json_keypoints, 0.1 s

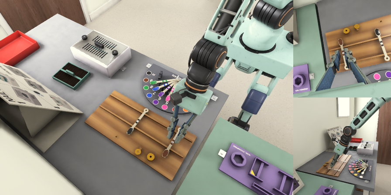R 598 -66 66, 46 2 -89, 3 -100 0, 16. Base. Camera 860 30 667, -45 -35 -82, -59 81 -3
{"arm": {"points": [542.9, -68.1, 172.2, 597.5, -48.2, 65.7, 598.8, -84.1, 65.7]}, "base": [0.0, 0.0, 0.000]}

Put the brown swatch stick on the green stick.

{"arm": {"points": [542.1, -69.1, 172.2, 596.9, -49.0, 65.9, 598.2, -84.9, 65.8]}, "base": [0.0, 0.2, 0.000]}
